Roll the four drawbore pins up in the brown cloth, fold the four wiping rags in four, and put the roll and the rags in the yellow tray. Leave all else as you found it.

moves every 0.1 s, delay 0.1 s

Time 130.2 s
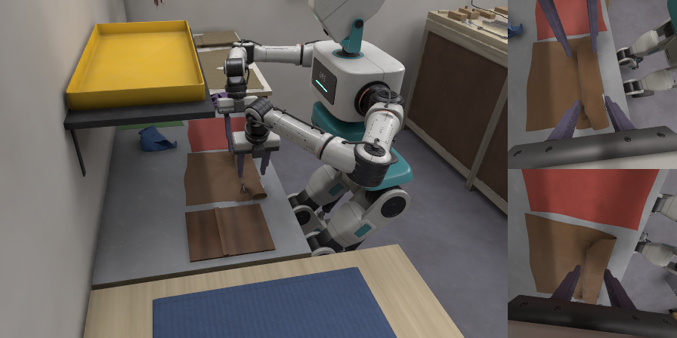C534 R490676537507594467598500521047e490625633 L500676503492594533598500521049e566625440

R481498502500500500495 L502499475500500500494
R484499502 L501500480
R488500501 L500500487
R494500501 L500500494
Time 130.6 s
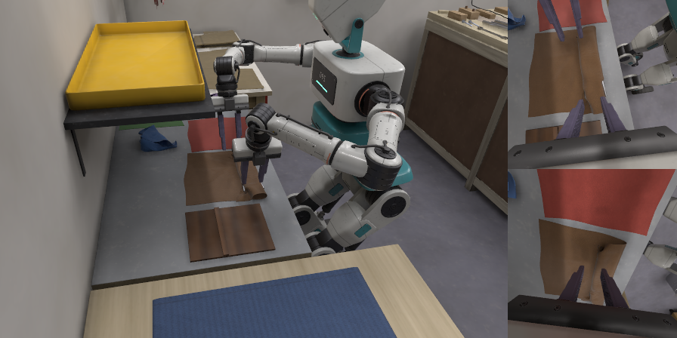C534 R483675538508594467598500521040e490625633 L500676494492594534598500521040e572626439

L500500498
hold
hold
L502503500500500500492
L505506501500500500477
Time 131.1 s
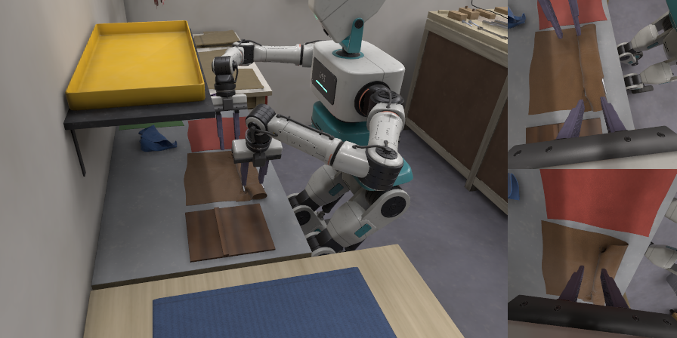C534 R481675538508594467598500521040e490625633 L500676493493594533598500521040e572626438

L508508501
L508510501500500500470
L506512501
L504512501
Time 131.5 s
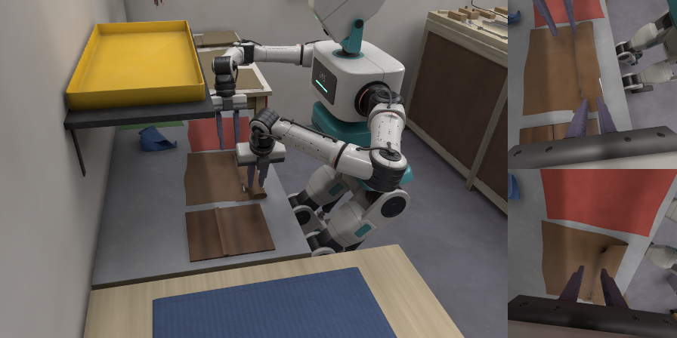C534 R481675538507594467598500521040e490625633 L503679493492594533598500521011e575627438

L503512500
L502512500
L502511501
L501509501
